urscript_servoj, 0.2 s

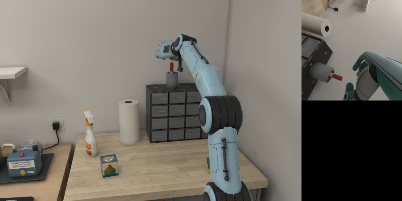R joints 1 3 10 61 19 32 -94, 1008 -8 472, 82 -46 -35, 50 86 4, 28, tips 20 24 128, 19 87 130, 8 52 88, -12 49 78, -25 46 71. Camera -328 314 671, 94 -15 -30, -16 -99 0
servoj([0.0232, 0.0572, 0.1692, 1.0617, 0.3307, 0.5653, -1.6473])
rq_move(193)
set_thumb([0.020, 0.024, 0.128])
set_index([0.019, 0.087, 0.130])
set_middle([0.008, 0.052, 0.088])
set_ring([-0.012, 0.049, 0.078])
set_little([-0.025, 0.046, 0.071])

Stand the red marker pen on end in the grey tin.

servoj([0.0092, -0.0366, 0.1729, 1.1354, 0.2948, 0.5845, -1.6075])
rq_move(192)
set_thumb([0.019, 0.024, 0.128])
set_index([0.020, 0.088, 0.130])
set_middle([0.007, 0.051, 0.088])
set_ring([-0.012, 0.048, 0.078])
